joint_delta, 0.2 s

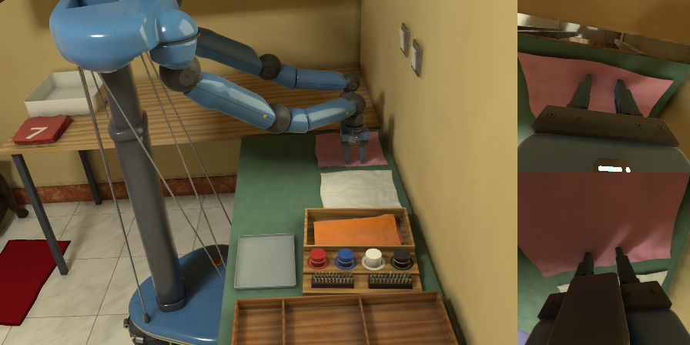R joints -18 44 44 0 -88 -58, 647 -30 796, 0 0 -100, 97 -24 0, 42. L joints -5 53 26 0 -79 -98, 694 158 796, -1 0 -100, 97 -24 -1, 42. Torso joints 639. Base. Camera 96 -1543 1798, 11 83 -54, 98 -18 -9

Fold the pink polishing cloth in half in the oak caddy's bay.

R500503487500510500500 L500512468500520500500 B500500500
